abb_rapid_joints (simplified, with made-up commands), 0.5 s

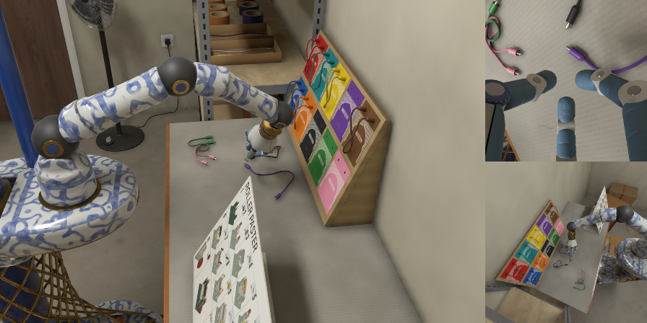R joints -2 60 13 68 25 64 61, 582 217 90, -23 52 -82, 34 -75 -57, 22, tips 0 -19 147, 17 9 147, -16 10 147. Torso joints 586. Base. Camera 387 -1071 963, 10 81 -57, 99 -13 -1
MoveAbsJ [-1.5,60.1,12.7,68.3,24.8,64.4,61.5], v10, fine, tool0;
g_MoveTo 21.8;
Set_thumb [0.0,-19.1,146.7];
Set_index [16.6,9.1,146.8];
Set_middle [-16.1,9.6,146.6];
Set_torso [585.9];
Set_base [0.0,0.0,0.0];

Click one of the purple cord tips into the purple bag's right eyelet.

MoveAbsJ [-2.4,62.9,12.7,67.2,25.4,61.7,61.7], v60, fine, tool0;
g_MoveTo 22.2;
Set_thumb [0.0,-19.4,147.2];
Set_index [16.8,9.3,146.9];
Set_middle [-16.3,9.8,146.7];
